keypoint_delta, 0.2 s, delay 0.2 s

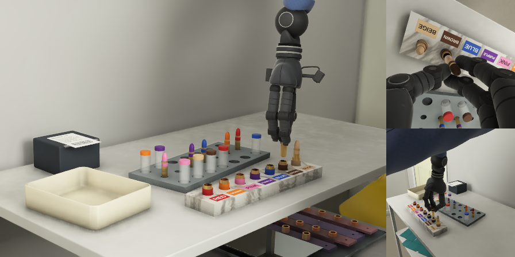R 216 363 1457, -6 98 -18, -41 -19 -89, 0, tips 0 -11 175, 15 16 179, -15 0 173. Camera 472, 1 24 97, 100 -2 0

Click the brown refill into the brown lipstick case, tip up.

R500512500t500521489i500473488m500491495
